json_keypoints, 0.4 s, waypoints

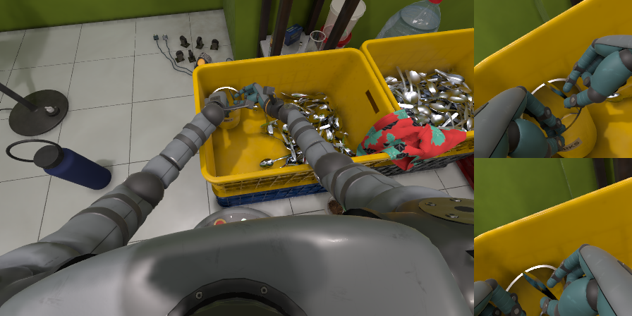R 589 -88 390, 25 82 -51, 96 -29 2, 7, tips 15 31 124, 16 61 126, 7 44 67, -10 41 59, -22 41 54. L 549 -41 371, 13 -19 -97, -99 -4 -12, 0, tips 15 -35 124, 24 -48 125, 6 -51 124, -11 -43 56, -22 -42 51. Camera 111 -10 988, 37 -6 -93, -16 -99 0
{"right": {"points": [558.1, -186.2, 451.7, 575.8, -84.1, 389.7, 601.5, -91.8, 390.2], "thumb": [14.7, 30.6, 124.4], "index": [15.6, 60.8, 126.0], "middle": [6.8, 44.0, 66.8], "ring": [-9.8, 41.4, 59.5], "little": [-21.6, 40.7, 54.0]}, "left": {"points": [533.7, -18.2, 487.9, 539.1, -40.9, 369.8, 558.9, -40.2, 372.3], "thumb": [15.2, -35.2, 124.2], "index": [24.2, -48.4, 125.1], "middle": [6.3, -51.2, 124.4], "ring": [-10.5, -42.7, 56.5], "little": [-22.0, -41.7, 51.4]}}

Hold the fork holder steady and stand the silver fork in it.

{"right": {"points": [558.3, -185.9, 452.5, 571.5, -82.6, 390.2, 606.4, -93.0, 391.0], "thumb": [14.7, 24.4, 124.4], "index": [15.2, 69.0, 125.8], "middle": [5.9, 43.7, 72.9], "ring": [-9.8, 41.4, 63.8], "little": [-21.6, 40.7, 56.9]}, "left": {"points": [533.7, -18.1, 488.1, 539.2, -40.9, 369.9, 559.0, -40.1, 372.4], "thumb": [15.4, -43.3, 121.1], "index": [22.2, -44.4, 124.2], "middle": [5.9, -47.7, 122.7], "ring": [-9.8, -42.1, 56.2], "little": [-21.6, -41.3, 51.8]}}
